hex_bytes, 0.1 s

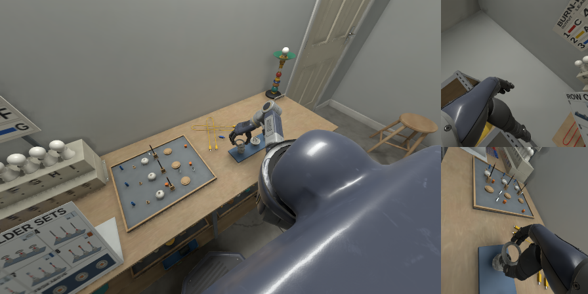R 105 619 565, -4 100 0, -100 -4 6, 53, tips 15 12 125, 24 80 126, 6 81 126, -10 41 61, -22 40 55. L -584 324 -127, -75 62 -24, 64 77 -2, 96, tips 15 12 123, 21 -106 124, 4 -106 125, -13 -107 122, -28 -104 102. Base. Head -43 49. Camera 716, 0 76 65, 100 0 0

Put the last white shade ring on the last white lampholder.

7FE7CC81F8098007EF99E800800800800800800800800800800800800800800800800800800800800800000800800800800800800800800800800800800800800800800800800800800
